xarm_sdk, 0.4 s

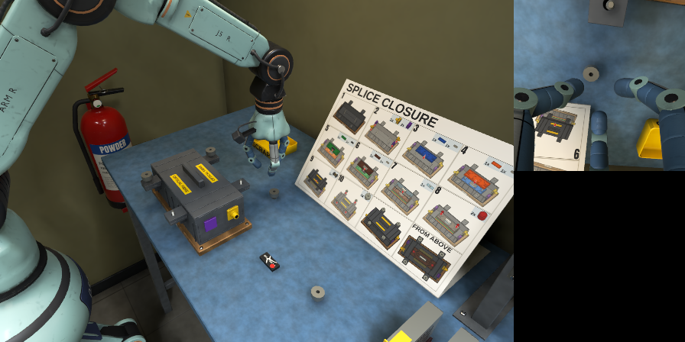R 522 -73 104, -1 1 -100, 39 92 0, 36, tips 0 -26 146, 22 13 147, -22 13 146. Base. Camera 121 -600 581, 46 66 -60, 81 -59 -2
arm.set_servo_cartesian([522.1, -73.3, 103.8, 179.7, -0.6, 156.9])
arm.set_gripper_position(214)
arm.move_thumb(0.0, -26.4, 146.0)
arm.move_index(22.2, 12.7, 146.6)
arm.move_middle(-22.4, 12.8, 146.3)
base.move(0.0, 0.0, 0.0)

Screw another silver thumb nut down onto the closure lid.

arm.set_servo_cartesian([529.5, -85.2, 51.4, 179.6, -0.4, 184.7])
arm.set_gripper_position(215)
arm.move_index(22.3, 12.7, 146.5)
arm.move_middle(-22.5, 12.8, 146.3)
base.move(-0.1, 0.0, 0.0)
